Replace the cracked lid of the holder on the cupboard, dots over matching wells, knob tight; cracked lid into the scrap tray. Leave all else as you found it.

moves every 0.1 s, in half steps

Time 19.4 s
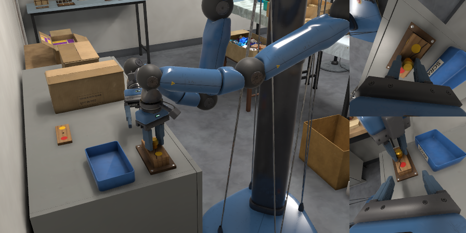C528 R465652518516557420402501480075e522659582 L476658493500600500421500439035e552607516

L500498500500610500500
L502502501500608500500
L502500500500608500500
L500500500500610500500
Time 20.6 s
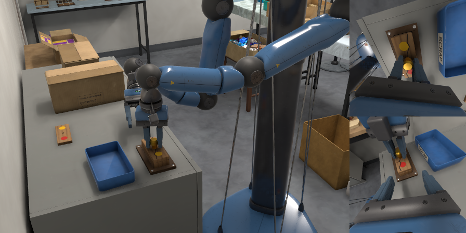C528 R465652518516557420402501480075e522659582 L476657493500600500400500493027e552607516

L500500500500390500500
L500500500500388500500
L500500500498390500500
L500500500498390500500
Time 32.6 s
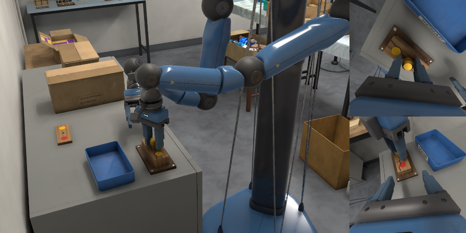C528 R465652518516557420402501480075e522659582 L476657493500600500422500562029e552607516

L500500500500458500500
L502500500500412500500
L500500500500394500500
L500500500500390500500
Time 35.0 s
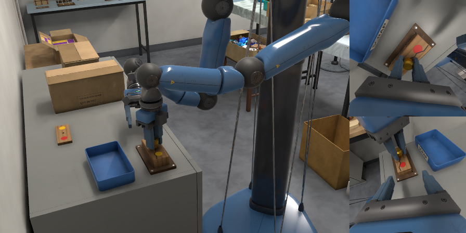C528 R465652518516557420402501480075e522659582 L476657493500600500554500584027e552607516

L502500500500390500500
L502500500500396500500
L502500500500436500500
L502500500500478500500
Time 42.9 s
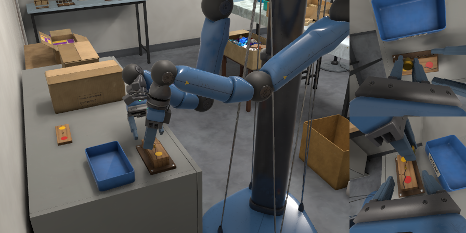C528 R472654503526562426405500468075e518658577 L472652485474596491494508600027e561621515

R517518469500496502500 L511500452479494549500
R511520479 L530498457479494549500
R509518485500500500473 L544492462479494547500
R504512493 L548488471481494540500
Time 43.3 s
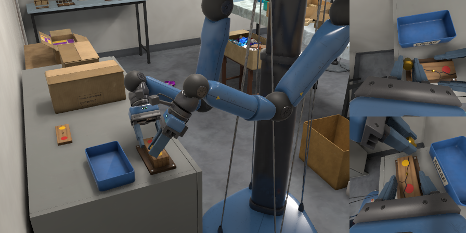C528 R475658496527563427406500465052e520658576 L477651473439575474483520597027e580640518

L547486482485496531500
L536488489489496521500
L521492495493498512500
L510494498497500505500
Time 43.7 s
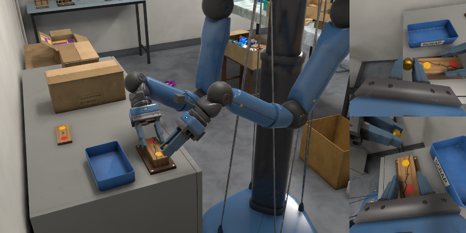C528 R475658496527563427406500465048e520658576 L485649471428561466477525594027e592648521

L502498500499500502500
hold
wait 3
L500500498
hold
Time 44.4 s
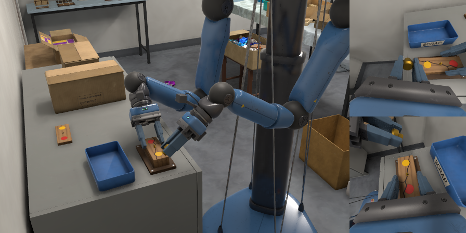C528 R475658496527563427406500465048e520658576 L486649470428560466476525594027e593649521

hold
hold
R500486500
R500468500
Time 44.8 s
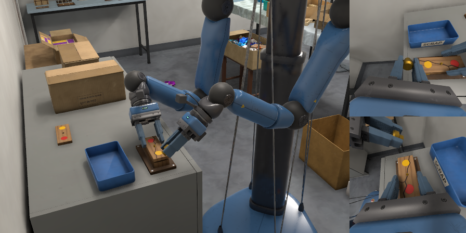C528 R475656496527563427406500465048e519658576 L486649470428560466476525594027e593649521

R500460500
R498466500
R484482494500498500500
R466498486
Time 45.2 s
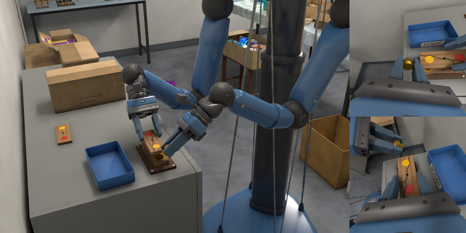C528 R473651495528563427407500464048e515657573 L486649470428560466476525594027e593649521

R443506477500498500500
R424506470500496500500
R412502469500496500500
R406498470500496502500
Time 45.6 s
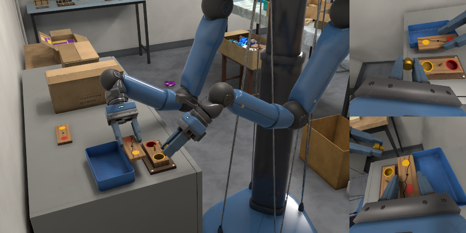C528 R456652488530563428408500461048e502652566 L485649470428560466476525594027e593649521

R413494475
R427492479498498500500
R445492487498498500500
R463492493
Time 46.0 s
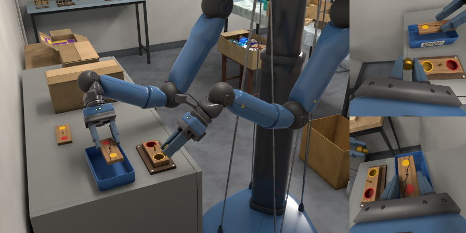C528 R441651484532562429409500459048e489645561 L485649470428560466476525594027e593649521

R483496496
hold
hold
hold
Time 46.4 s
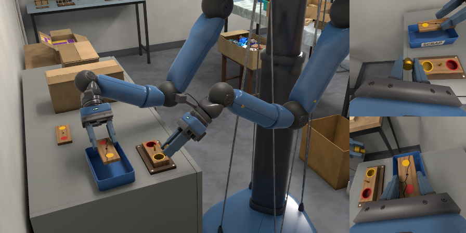C528 R440650484531563429409499459048e487643560 L486649470428560466476525594027e593649521

hold
R502520500
R500540500
R500552500
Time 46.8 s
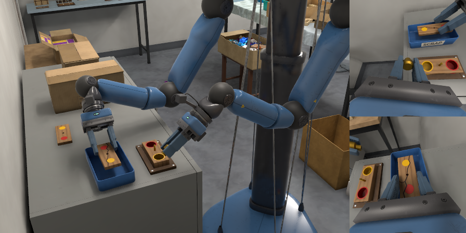C528 R440656484531562429409500459048e488644561 L486649470428560466476525594027e593649521

R500550500
R502540501
R500526502500500500512
R500512502
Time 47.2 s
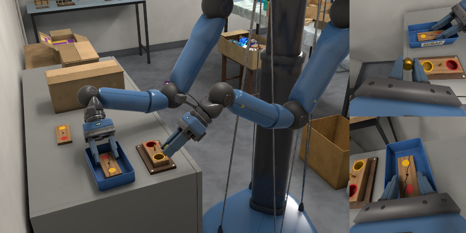C528 R440664484532562429409500459049e490646562 L486649470428560466476525594027e593649521

R500502500
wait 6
R500498500
hold
hold
hold
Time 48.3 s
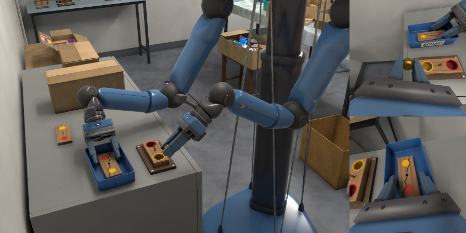C528 R440664484532562429409500459060e490646562 L486649470428560466476525594027e593649521

R500478500
R500456500
R498436500501498504500
R494430501500496508514
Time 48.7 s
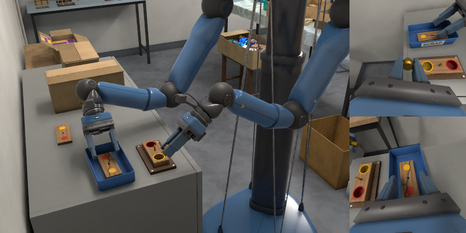C528 R439658484531563429409499459060e488644561 L485649470428560466476525594027e593649521

R480448501502488524500
R463476501504480540500
R451490502505474550500
R445494504506470556500
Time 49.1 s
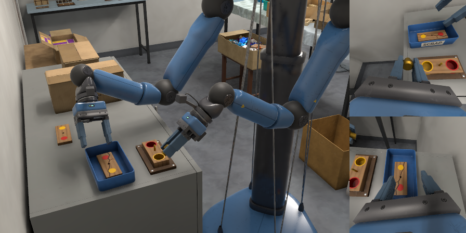C528 R432649484522572434419476447075e483640557 L486649470428560466476525594027e593649521

R444492506510468557500
R443488510512468557500
R443484512514466556500
R443482512518464553500
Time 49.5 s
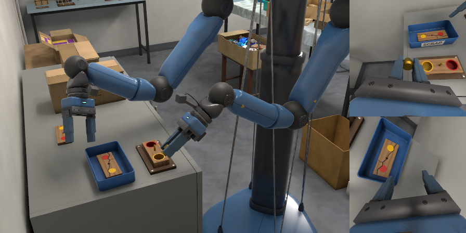C528 R419646486504583444451453427074e479635554 L486649470428560466476525594027e593649521

R446482514521462550500
R447486520524460547500
R451492525529458542500
R453496526533458539500
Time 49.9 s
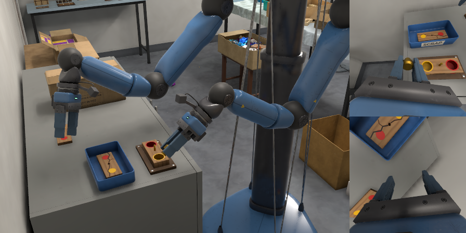C528 R407644490488590459493458409074e475629550 L486649470428560466476525594027e593649521

R456502530537456534500
R461506533540454529500
R463510534541454525500
R468514537542454520500
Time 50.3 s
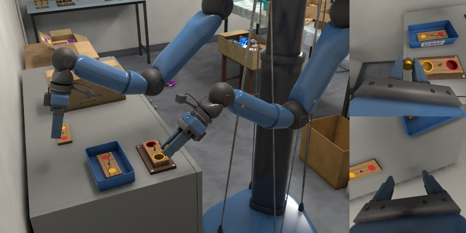C528 R398645497477595481532489406074e472625546 L486649470428560466476525594027e593649521

R473514540545452513500
R478516543548452509500
R480516542547454505500
R484516541548454500500
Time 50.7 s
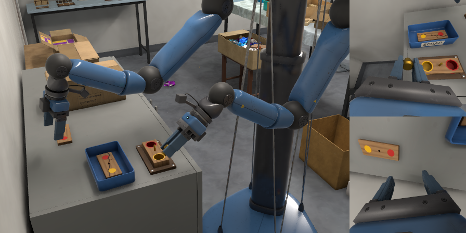C528 R393649506473596505563522425074e471621544 L486649470428560466476525594027e593649521

R488516542548454496500
R492516543548454492500
R494516543548454488500
R496514542547456484500
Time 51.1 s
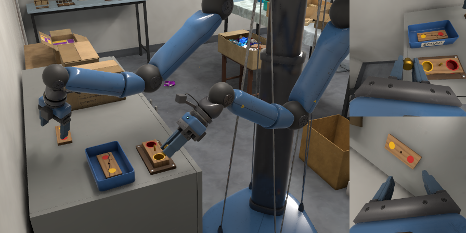C528 R391653515472591530585538463074e471619541 L486649470428560466476525594027e593649521

R498512542547458482500
R500510541548458478500
R502508539547460476500
R504506538545462474500
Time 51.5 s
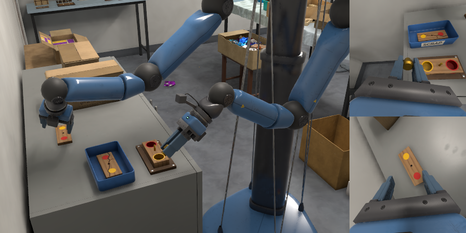C528 R390655523473582550595531500074e471617539 L486649470428560466476525594027e593649521

R505504536543466473500
R503500530539470474500
R501498520528478481500
R501498512519486487500
